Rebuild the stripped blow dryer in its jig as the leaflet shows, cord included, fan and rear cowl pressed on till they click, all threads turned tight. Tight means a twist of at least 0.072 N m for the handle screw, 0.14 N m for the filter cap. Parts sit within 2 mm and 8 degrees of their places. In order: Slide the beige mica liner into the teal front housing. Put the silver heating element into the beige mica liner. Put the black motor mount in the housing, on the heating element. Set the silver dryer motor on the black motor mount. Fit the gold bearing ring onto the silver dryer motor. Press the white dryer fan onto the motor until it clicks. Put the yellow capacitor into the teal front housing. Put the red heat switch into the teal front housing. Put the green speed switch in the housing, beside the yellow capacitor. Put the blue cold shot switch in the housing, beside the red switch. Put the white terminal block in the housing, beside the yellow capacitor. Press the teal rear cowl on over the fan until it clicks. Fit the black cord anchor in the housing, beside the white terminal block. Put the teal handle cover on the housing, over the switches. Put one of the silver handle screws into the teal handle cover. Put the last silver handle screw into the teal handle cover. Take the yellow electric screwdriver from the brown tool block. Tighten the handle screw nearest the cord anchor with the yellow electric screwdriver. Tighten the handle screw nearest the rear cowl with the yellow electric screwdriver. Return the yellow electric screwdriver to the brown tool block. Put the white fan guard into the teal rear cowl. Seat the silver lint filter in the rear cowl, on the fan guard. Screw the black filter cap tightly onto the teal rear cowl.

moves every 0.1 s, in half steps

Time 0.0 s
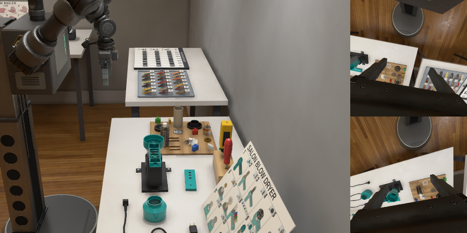C526 R437643636500600500496500600110e431551577 L423626697500600500496500600110e424544761

hold
R500496500 L500496500
R500484500e500484500 L500484500e500484500
R500468500e500466500 L500466500e500466500
R500452500e500454500 L500452500e500452500
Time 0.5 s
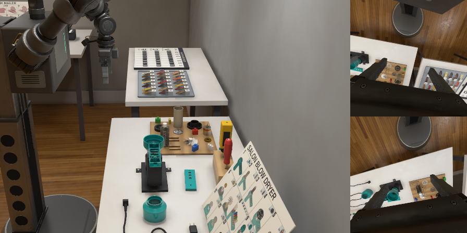C526 R437640636500600500496500600110e431548576 L423622697500600500496500600110e423541761

R498442501e495448498 L498442501e496448501
R498442501e495448498 L498442501e494448502
R500446500e497450499 L500448500e496450501
R500454500e500454500 L500456500e502454499
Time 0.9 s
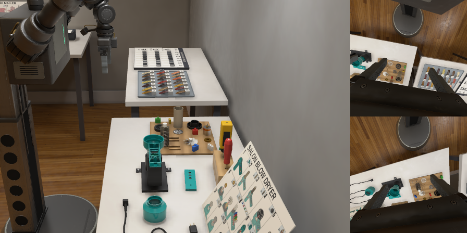C526 R436629636500600500496500600110e430538576 L423612697500600500496500600110e422531761

R500456500e500454500 L500456500e502456499
R500456500e500456500 L500456500e502456499
R500456500e500456500 L500456500e500456500
R500460500e503458501 L500460500e502458499
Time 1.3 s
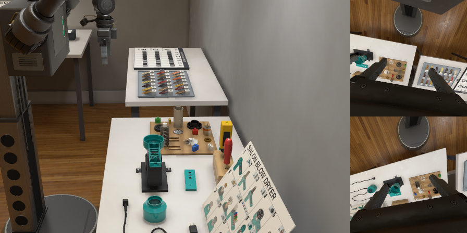C526 R437620636500600500496500600110e430529576 L423603697500600500496500600110e423522761

R500472500e508466503 L498472501e507464497
hold
hold
hold
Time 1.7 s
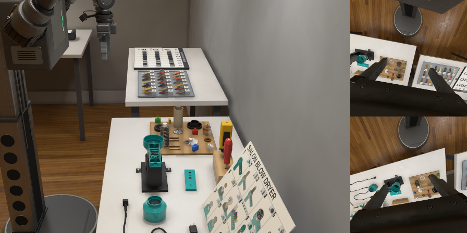C526 R437617636500600500496500600110e431525577 L423600697500600500496500600110e424518761

hold
hold
hold
B500500496
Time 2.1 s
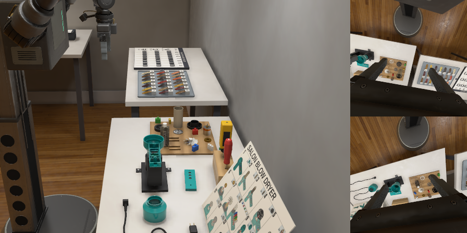C526 R437617636500600500496500600110e431525577 L423599697500600500496500600110e424518761

R500500500 B500500485
B500500471
R498500496 L500500496 B500500458
B500500447
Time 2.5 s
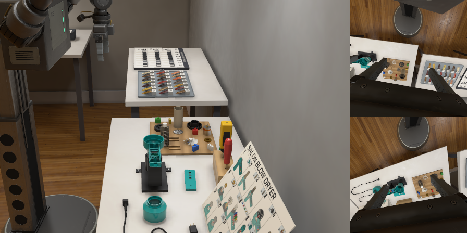C526 R434617630500600500504500600110e424525571 L425600692500600500503500600110e430518755

R497500495 L499498494 B500500438
B500500431
B500500426
B500500423
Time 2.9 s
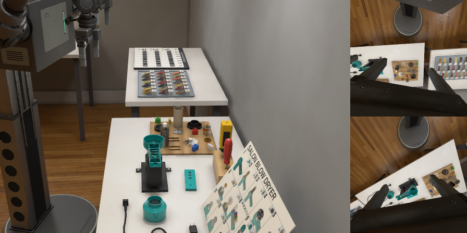C526 R423617613500600500523500597110e401525557 L427599676500600500523500597110e445518737

B500500424
B500500426
B500500432
B500500439
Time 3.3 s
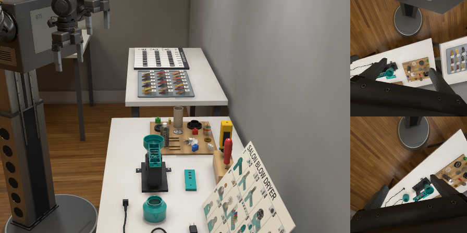C526 R408617597500600500544500590110e375525548 L425599658500600500544500590110e456518714

B500500448
B500500460
B500500473
L502500504 B500500486
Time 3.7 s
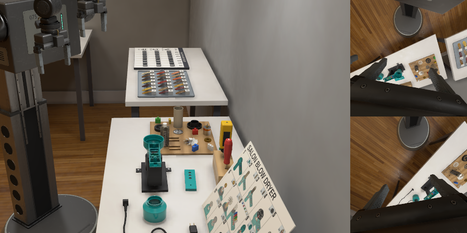C526 R398617590500600500555500583110e359525546 L423599648500600500555500584110e460518700

R503498502 B505500496
B516500500
B527500501
R510504495 B528500501
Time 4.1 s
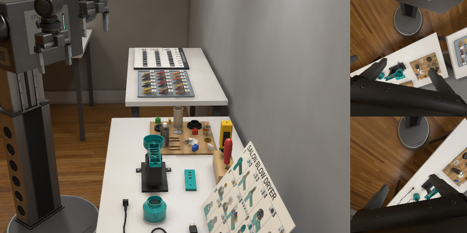C526 R401616588501600500556500583110e363524543 L426599646500600500556500583110e466518696

B517500501
hold
B500500500
B501500500
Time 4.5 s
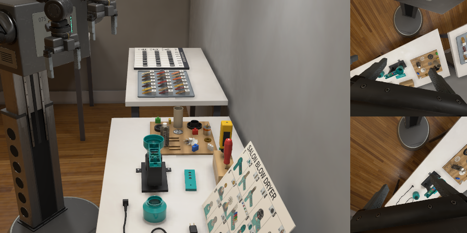C526 R408618583500600501556500583110e367525540 L433600641499600501555500583110e469518694

B502500500
B504500500
B505500500
B506500500
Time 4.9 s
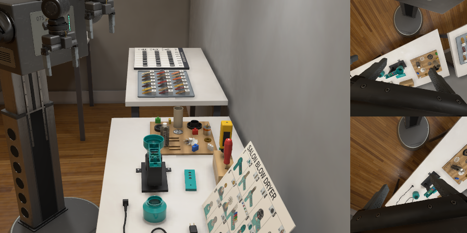C526 R408617584500600500556500583110e368525539 L433599642500600500555500583110e470518693

B507500500
B507500500
B508500500
B508500500
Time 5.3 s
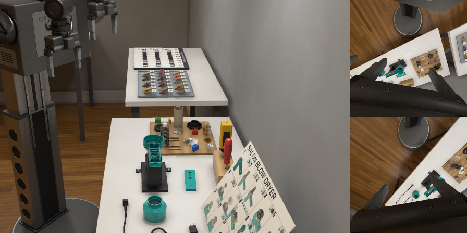C526 R409617583500600500556500583110e371525538 L435599640500600500555500583110e473518691

R505502496 B509500500
B510500500
B511500500
B510500500
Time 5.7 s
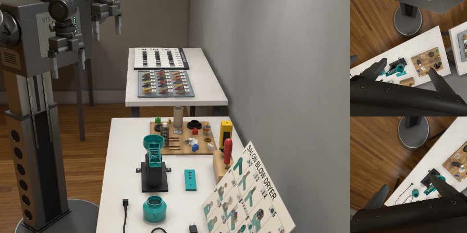C526 R414617579500600500556500583110e374525535 L439599637500600500555500583110e477518689

B510500500
B511500500
B511500500
B511500500
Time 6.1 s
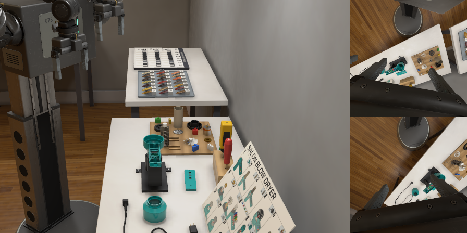C526 R417617577500600500556500583110e378525533 L442599635500600500555500583110e480518686

B511500500
B511500500
B511500500
B510500500
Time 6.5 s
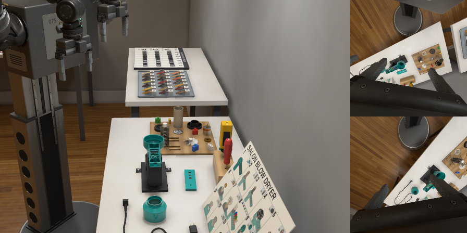C526 R421617575500600500556500583110e382525530 L446599632500600500555500583110e484518684

B509500500
B509500500
B509500500
B508500500
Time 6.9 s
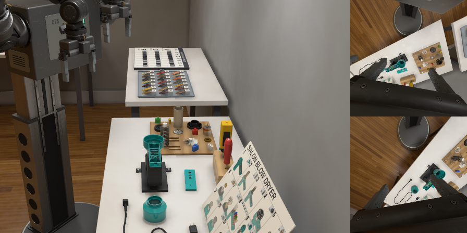C526 R424617572500600500556500583110e385525528 L450599630500600500555500583110e488518682

B507500500
B507500500
B506500500
B505500500
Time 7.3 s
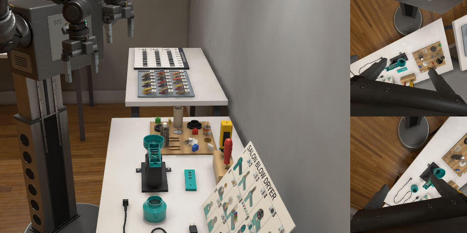C526 R427617571500600500556500583110e387525526 L452599629500600500555500583110e490518680

B504500500
B503500500
B502500500
hold
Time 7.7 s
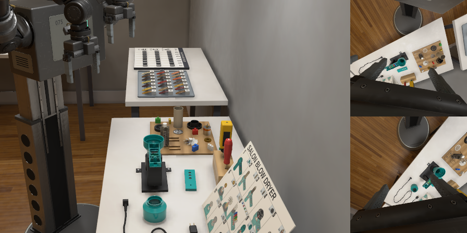C526 R428617570500600500556500583110e389525526 L453599628500600500555500583110e491518679

hold
hold
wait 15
E504500
E524502
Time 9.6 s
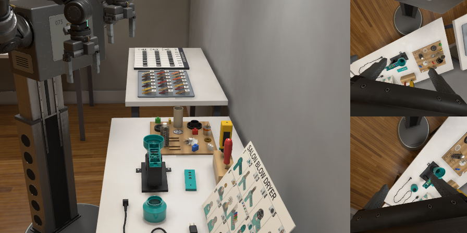C526 R428617570500600500556500583110e389525525 L453599628500600500555500583110e491518679

E555504
E588507
E610509
E615509
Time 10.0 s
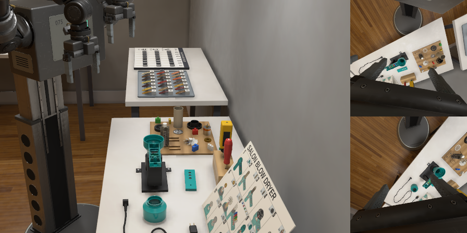C526 R428617570500600500556500583110e389525525 L453599628500600500555500583110e491518679

E599508
E566505
hold
hold
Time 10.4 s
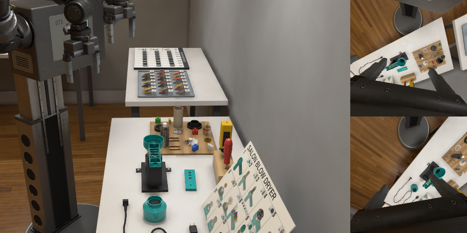C526 R428617570500600500556500583110e389525525 L453599628500600500555500583110e491518679

hold
hold
hold
hold
R511506473500514500500 L520520514500490500460
